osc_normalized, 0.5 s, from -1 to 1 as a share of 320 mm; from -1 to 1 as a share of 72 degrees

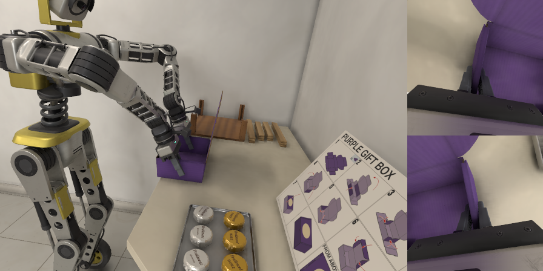R 498 -106 875, 47 3 -88, 1 -100 -3, 15. L 498 125 875, 47 -2 -88, 0 -100 3, 14. Base. Camera 617 -885 1311, -7 93 -35, 99 11 10

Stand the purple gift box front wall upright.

[-0.003, 0.000, 0.000, 0.001, 0.002, 0.002, 0.91, -0.001, 0.001, 0.000, -0.003, -0.006, -0.004, 0.91, 0.000, 0.000, 0.000]
